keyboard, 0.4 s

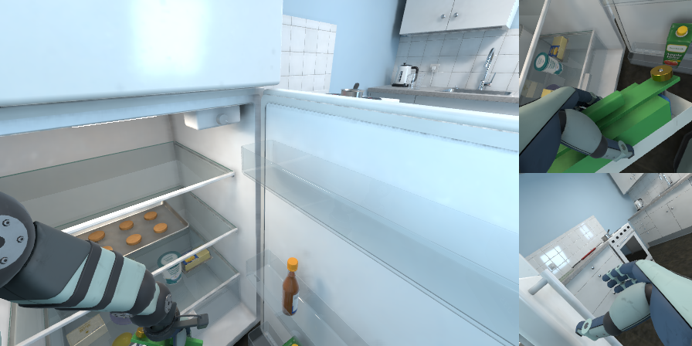R 626 171 20, -90 0 44, 44 0 90, 66, tips 13 0 104, 18 79 105, 4 78 106, -11 79 102. L -165 575 284, 15 89 -42, 13 -44 -89, 62, tips 13 -4 106, 18 -82 106, 3 -77 106, -11 -76 103. Base. Head 0 25. Camera 1133, 0 42 91, 100 0 0

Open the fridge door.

L> a5 r67 w29 i11 q12 j1 x15
